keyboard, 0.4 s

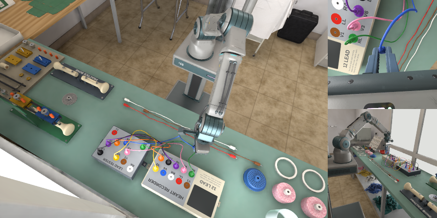R 176 780 272, -4 100 1, 4 -1 100, 12. Base. Camera 958, 4 86 51, 100 -5 0

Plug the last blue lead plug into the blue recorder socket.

> a70 s47 k1 q8 j20 x12
